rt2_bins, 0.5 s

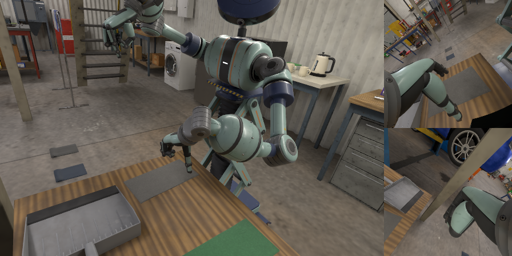R 623 36 1246, 0 0 -100, 100 0 0, 0, tips 21 44 80, 17 48 124, 6 44 74, -10 40 66. L 526 265 945, -4 -1 -100, -17 99 -1, 96, tips 15 12 123, 24 -105 124, 6 -106 125, -10 -40 66. Camera 849 758 1379, -53 -71 -46, -82 56 9

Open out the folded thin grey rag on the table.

0 128 128 128 128 128 128 255 128 128 128 128 128 128 128 128 128 128 128 128 136 96 119 131 120 96 0 128 128 128 128 128 128 128 128 128 128 128 128
